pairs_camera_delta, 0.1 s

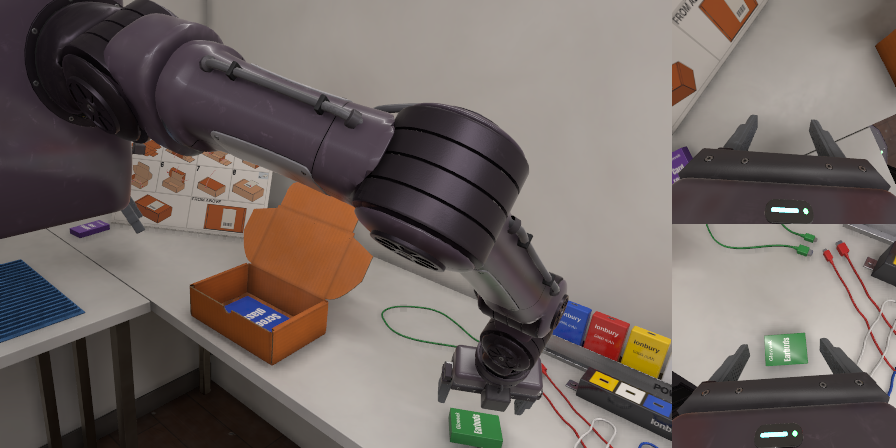R 215 261 803, 1 63 78, 99 13 -11, 101. L -458 -9 1247, 34 80 49, 37 37 -85, 74. Base. Camera 1387, 8 -93 -37

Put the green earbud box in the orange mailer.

R: position x=+0 y=+0 z=+0 rotation rx=+0.0 ry=+0.0 rz=+0.1 | L: position x=-43 y=-8 z=+32 rotation rx=+1.3 ry=-7.1 rz=-3.7 grip=-3
